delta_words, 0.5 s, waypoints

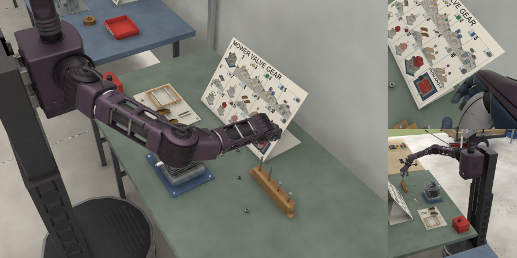R 236 904 857, 4 100 7, 52 -8 85, 14, tips 14 19 91, 15 55 91, 5 36 62, -9 34 56, -18 33 50. Base. Camera 1080, 1 70 71, 100 -1 0

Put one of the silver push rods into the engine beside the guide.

R right 16 down 19 near 18 ccw 2 close 5t501504499i500497499m500501500r500500499l500500500 B500500500
